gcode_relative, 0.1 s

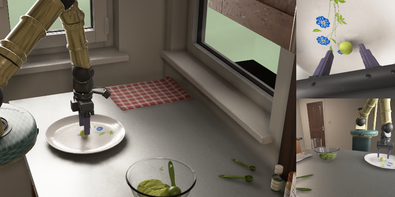R 408 260 45, -1 0 -100, 0 -100 0, 60. Camera 27 -1303 943, 34 83 -44, 93 -37 2

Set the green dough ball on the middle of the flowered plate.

G91 G1 X0.1 Y0.1 Z18.0
